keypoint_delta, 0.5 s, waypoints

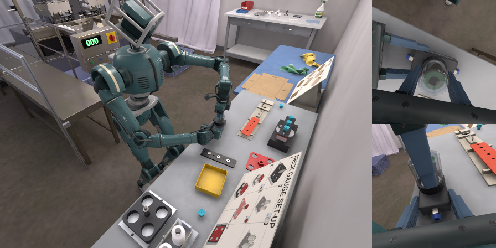R 174 730 812, 45 41 79, 87 0 -50, 56. L 192 686 842, 0 100 0, 42 0 91, 51. Base. Camera 754, 0 65 76, 100 0 0

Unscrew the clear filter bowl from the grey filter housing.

R499500500515501492488501507 L499500500434501482569501518 B500500500
